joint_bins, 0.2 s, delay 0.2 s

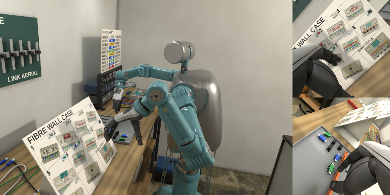R joints 105 19 -92 95 103 -54 -19, 471 52 100, 0 -1 -100, -1 100 -1, 13, tips 15 28 124, 15 67 125, 6 44 74. L joints -25 55 91 120 89 -107 -5, 271 541 199, 0 0 -100, -100 0 0, 96, tips 15 12 123, 21 -106 124, 4 -106 125. Torso joints 212. Base. Camera 79 1179 574, 18 -94 -30, -97 -22 8

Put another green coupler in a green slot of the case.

120 116 127 111 130 127 110 35 128 128 128 128 128 128 128 128 128 128 128 128 128 128 128 128 255 128 128 128 128 128 128 128 128 128 127 128 128 128
